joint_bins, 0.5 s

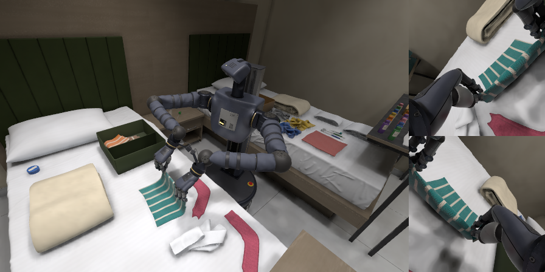R joints 92 34 -98 110 51 -84 85, 554 -114 690, -1 -9 -100, 99 -11 0, 0, tips 16 41 125, 22 54 127, 2 50 126, -13 47 122, -28 49 109. L joints 91 34 -95 96 61 -59 43, 615 86 696, 5 9 -100, -90 44 0, 0, tips 16 -41 125, 23 -55 127, 5 -53 125, -13 -47 121, -28 -49 109. Torso joints 416. Base. Camera 1055 478 1437, -68 -47 -56, -60 79 7

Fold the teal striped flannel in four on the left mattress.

128 128 128 129 128 128 129 0 128 128 128 128 128 128 128 128 128 128 128 128 128 128 128 128 128 128 128 130 128 126 0 128 128 128 128 128 128 128 128 128 128 128 128 128 128 128 128 128 128 128
